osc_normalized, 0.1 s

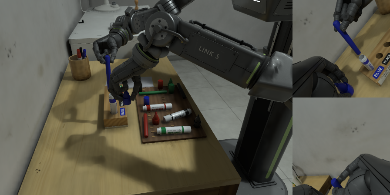R 576 111 962, -10 94 -34, 99 11 0, 2, tips 13 29 104, 14 50 105, 6 38 53, -9 36 47, -18 35 42. L 535 203 895, 0 0 -100, -97 26 0, 15, tips 11 -24 104, 20 -52 105, 5 -52 105, -8 -36 47, -18 -35 43. Base. Camera 555 682 1195, -13 -83 -54, -99 16 -1

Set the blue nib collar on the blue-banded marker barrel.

[0.002, 0.000, 0.003, 0.000, 0.000, 0.000, 1.00, 0.000, 0.000, 0.000, 0.000, 0.000, 0.000, 0.000, 0.000, 0.000, 0.000, 0.000, 0.000, 0.000, 0.000, 0.000, 0.003, -0.002, 0.000, 0.000, 0.000, 0.000, 0.99, 0.000, 0.000, 0.000, 0.000, 0.000, 0.000, 0.000, 0.000, 0.000, 0.000, 0.000, 0.000, 0.000, 0.000, 0.000, 0.000, 0.000, 0.000]
